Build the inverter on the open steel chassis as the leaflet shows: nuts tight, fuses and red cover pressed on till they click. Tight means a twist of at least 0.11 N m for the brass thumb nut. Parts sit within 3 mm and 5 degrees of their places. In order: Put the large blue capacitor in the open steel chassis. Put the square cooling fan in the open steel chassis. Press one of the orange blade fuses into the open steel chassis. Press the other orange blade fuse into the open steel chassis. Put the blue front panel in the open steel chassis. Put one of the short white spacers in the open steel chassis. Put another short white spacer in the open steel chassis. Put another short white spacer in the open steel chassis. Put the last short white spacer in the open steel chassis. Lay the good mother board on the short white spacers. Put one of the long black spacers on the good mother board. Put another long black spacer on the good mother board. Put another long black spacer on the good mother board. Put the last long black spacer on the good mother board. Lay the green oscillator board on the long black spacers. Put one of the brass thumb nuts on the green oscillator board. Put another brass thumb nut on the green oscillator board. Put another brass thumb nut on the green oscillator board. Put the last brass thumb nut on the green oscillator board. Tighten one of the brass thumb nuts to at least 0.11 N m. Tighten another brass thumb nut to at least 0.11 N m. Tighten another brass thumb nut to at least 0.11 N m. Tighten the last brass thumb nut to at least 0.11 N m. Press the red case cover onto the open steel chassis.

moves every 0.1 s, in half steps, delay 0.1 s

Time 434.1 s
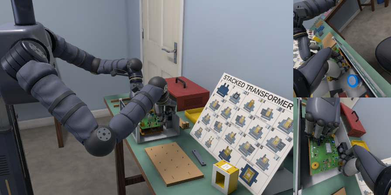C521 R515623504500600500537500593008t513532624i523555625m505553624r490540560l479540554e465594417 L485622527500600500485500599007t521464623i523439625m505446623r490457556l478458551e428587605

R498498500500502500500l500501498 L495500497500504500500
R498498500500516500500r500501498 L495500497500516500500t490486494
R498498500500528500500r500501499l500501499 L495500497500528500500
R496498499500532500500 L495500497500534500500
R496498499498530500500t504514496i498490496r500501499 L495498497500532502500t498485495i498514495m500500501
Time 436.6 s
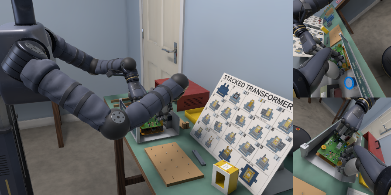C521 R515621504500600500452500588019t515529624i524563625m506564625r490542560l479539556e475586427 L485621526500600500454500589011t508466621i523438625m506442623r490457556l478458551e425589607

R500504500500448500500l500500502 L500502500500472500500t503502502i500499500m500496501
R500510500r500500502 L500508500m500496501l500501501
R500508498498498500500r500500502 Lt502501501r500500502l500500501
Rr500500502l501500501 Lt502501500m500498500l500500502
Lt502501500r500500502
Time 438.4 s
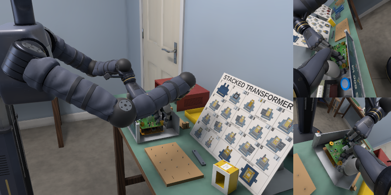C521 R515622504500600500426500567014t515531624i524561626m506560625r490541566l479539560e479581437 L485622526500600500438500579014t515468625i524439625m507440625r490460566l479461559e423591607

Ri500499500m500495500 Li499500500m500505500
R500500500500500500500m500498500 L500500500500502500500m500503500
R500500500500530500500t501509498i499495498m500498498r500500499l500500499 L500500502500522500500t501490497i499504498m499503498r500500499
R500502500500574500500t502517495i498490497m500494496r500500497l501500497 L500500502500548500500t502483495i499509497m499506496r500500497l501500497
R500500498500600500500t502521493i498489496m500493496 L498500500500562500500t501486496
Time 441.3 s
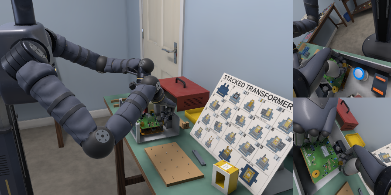C521 R515622504500600500560500580008t513534624i524557626m506556625r489543556l478542551e464595417 L485622526500600499536501593006t516466624i523440626m506449624r490457556l478458551e438583597

Rt506515495i498491496m500494497 Lt498485495i499513495m500500499
R495496503500504500500t502505499i499497499m500498499 L495498503502504500500t499495499i500505499m500500499
R495494503500506500500t500499500i500501500m500501500 L495498503502508500500t500501500i499499500m500499500
R496494501500504500500t500498500i500502500m500502500 L493496502t500502500i499498500m500498500
R498494501t500497500i500503500m500503500 L493496502t500503499i499497499m500497500
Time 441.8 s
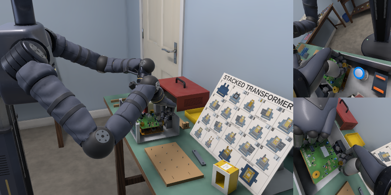C521 R515622504500600500562500579010t512532624i524558626m506557625r489543556l478542551e463595417 L485622526500600500539500592009t516467624i524439627m506448624r490457556l478458551e439583597

R498494501t501496500i500504500m500503500 L495496503500498500500t500504500i499496500m500496500
R498494501500490500500i500505500m500505500r500500503l501498502 L497496503500492500500t500505500i500497500m500490500r500500503l501502502
R500496500500456500500t502499500i499504500r500499504l501498505 L500498502500468500500t499502500m501490500r500501504l501503503
R500496498500422500500t502501500r500498507l500499504e523474499 L500498500500442500500t499499500i501500499m501491500r500502507l500501504
R500496498500406500500r500499504l500499503 L500498500500432498500i501501499m500498501r500501504l500501503
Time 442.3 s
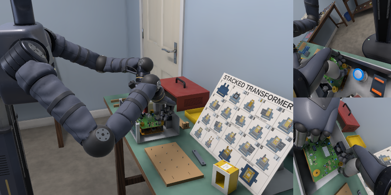C521 R514621504500600500550500587021t513528624i524564625m506563625r490542559l479540553e465593416 L485621526500600500530500595022t516472624i523435626m506437624r490458558l479460553e437583599

R500498502500402500500r500501503l500500502 L500500502500432498500m500501501r500499503
R501498502502402500500r500500502 L500500502500432500500r500500502l500500502
R500500502502402500500r500500502l501500502 L500500500500432500500
R494500501500402502500 L499498498500432500500m500501500r500500502l501500502
R489500495498408501500i502498499r500500502l501500502 L497498497500436500500r500500502l501500502
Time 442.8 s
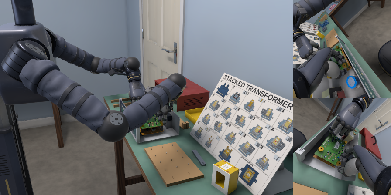C521 R516620505501600501462500593021t515529624i522566626m506564625r490541564l478539557e475585426 L485621527500600500466500594020t515470624i524436625m506435625r490459564l478461557e427587607

R487504493498442501500i503497499r500499501 L495500497500460500500r500501501
R495506495500480500500i502499500 L497504497r500501501l500500501
R500508498i500500501 Ll500500501
R502506500 L502504500500500500500
Rm501501500
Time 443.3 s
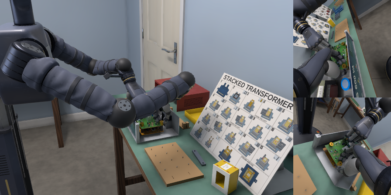C521 R514621504500600501427500568019t515529624i524563625m506564625r490540566l479539559e479581436 L485622526500600500439500579020t515471624i524436625m506436625r490460566l479461559e424590607

R498500500
hold
Rm500502501
R500502500500498500500t500504501i500493500m500497501 Lt500496500i500505500m500505500
R498502500500496500500 L500502500500498500500
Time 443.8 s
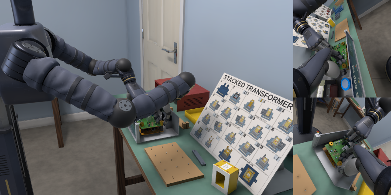C521 R514622504500600500427500568020t515529624i524564626m506563625r490540566l479539559e479581437 L485622526500600500439500579020t515471624i524436625m506436625r490460566l479461560e423590607

R498502500500496500500t500505500i500493499m500495500 L500502500500496500500t500496500i500505500m500506500
R500502500500496500500t500500499m500495500 L500500500500494500500t500501500i500505500m500506500
Ri500498499m500495500 Li500503500m500506500
Rm500495500 L500502498500502500500i499500500m500503500
R500500498498526500500m500495500 L498502500500520500500t501490498i499504499m500503498r500500499l500500499
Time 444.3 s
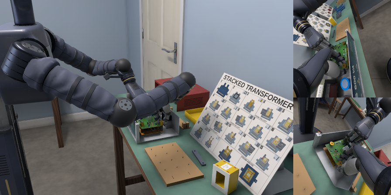C521 R514622504500600500425500566012t514530624i524558626m506556625r490540566l479539559e480581437 L485622526500600500437500577012t515470625i524442626m507444626r490460566l479461560e423590607

R500500498498570500500t501504499i499497499m500499499 L498500501500546500500t502482495i498507497m499505496r500500497l500500497
R501500496500598500500t502513497i498493498m500496497r500500498l500500498 L498500500500562500500t502482495i498509497m499506496l501500497
R499500496502606500500t503520494i498490497m499494496r500500497 L499500498500568500500t501483494i498511496m499508496r500500497
R498498500502606499500t504521493i498489496m499491495l501500497 L500498500500568500500t500485495m500506497r500500497l501499498
R500500500500604498500m499490495r500500497 L500498500500566500500t499487495i499509496m500504498r500500497l500500498
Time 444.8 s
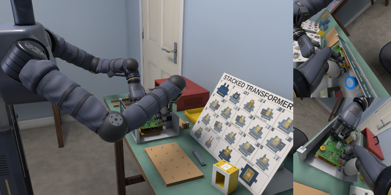C521 R514622504500600499479501598008t512533624i524557626m506555625r490540564l479539558e472588423 L485622526500600501474499597008t517466624i524441626m506446624r490460563l479461557e428586607

R500498500502584499500t507520493r500500497l501501498 L498498500498554500500t497487496r500500497l500500498
R500498500502542499500t509519493l500500498 L498498500498528500500t495485495i498511496r500500497l500500498
R495498503500512500500i497489496m500494497r500500497l500500498 Lt494483494i497512496m500504498l500499498
Lt494481492i497513495r500499497l500499498
Rt510518494i497488495r500501497l500501498 Li497514495
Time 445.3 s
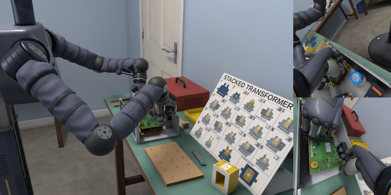C521 R515622504500600500537500593004t510535623i525556625m506552624r490540560l479540554e466592416 L485622526500600500512500599007t520466624i524441626m505448624r491460559l479460553e433584602

R495498503500506500500 L498498500502506500500t493481493l500499499
R495498503500518500500 L498498500500520500500r499499499l500499499
R495498503500528500500t511519493i496489495r500501499l500501499 L498498500500530500500
R495498503500534500500 L496498499500534500500
R495496503500528500500 L496498499500528500500t500483493i497515494m500501499r500498499
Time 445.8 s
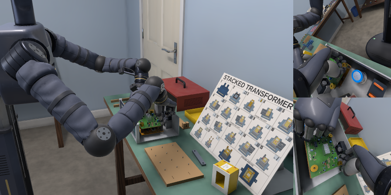C521 R515622504501600500549500587004t510534623i525556625m506552624r490541557l478541552e465593416 L485622526500600500524500597005t513464623i524440626m505449623r490458556l478459551e436583600

R495496503500514500500t512519493i497488495r500501499l500501499 L496498501500516500500
L496498501
Lt505486496i498516494m500505498
Rt513519494i497487495r500501499
R495496503500500500500t508511497i498493497m500497498 Lt503492498i499509497m500502499
R495496503500504502500t501501500i500499500m500499500r500499500 L495498505502504499500t500499499i499500500m500499500
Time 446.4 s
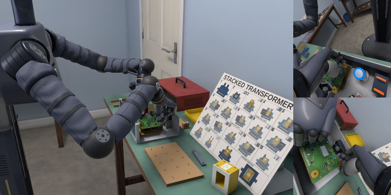C521 R515622504501600500560500580005t510535623i524557625m506552624r490543556l478542551e464594416 L485622526500600499537501593002t509462623i524441626m506451623r490457556l478459551e438583598

R495494503500506502500t500499500i500501500m500501500r500499501 L495496505502506499500t500501499i499498500m500497500
R495494503500504500500t500497500i500502500m500502500 Lt500502499i499497500m500496500
R495494503t501497499i500504499m500503499 L495494503t500503500i499497500m500495500
R495494503500496500500t502496500i500506500m500509500r500500502l500499501 L495494503500498500500t500503500
R496494501500476500500t504496500m500510500r500500504l501498505 L496496501500480500500t500501500m500496500
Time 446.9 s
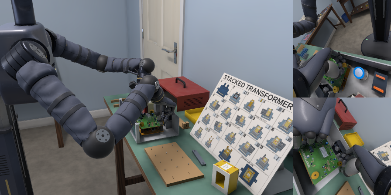C521 R515622504500600500563500578011t509531623i524559625m506555624r490542556l478542551e464595416 L485622526500600500540500592008t508465622i523436626m505447622r490457556l478459551e439582597

R498496500498436500500t505497501m500510501r500499503l500499503 L498498501500444500500m500498500
R500496500498404500500t503500501m500503501r500499506l501498505 L500498502500416500500
R500496500500394500500t502502501 L501498502500408500500
R500498500501392502500r500499505l501499504 L502500500500408500500m500501500
R500500500501392502500m500499500r500500502l500500502 L500500500500408500500t501501501m500497501r500501502l500501501
